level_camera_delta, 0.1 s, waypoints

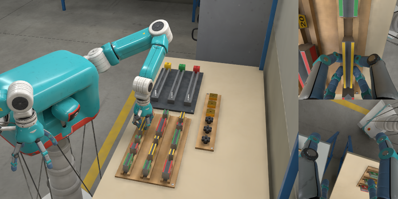R -353 727 769, 0 100 0, 64 1 77, 126, tips 0 -73 123, 72 0 123, 0 72 123, -72 0 123. L -30 966 1208, 0 100 0, -86 0 -51, 22, tips 0 17 122, 18 0 123, 0 -18 123, -18 0 123. Base. Camera 1871, 0 56 83, 100 0 0

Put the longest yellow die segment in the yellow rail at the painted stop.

R500501500501500500500 L500492500500500500486t500476484i463500471m500537471r536500471 B501500499
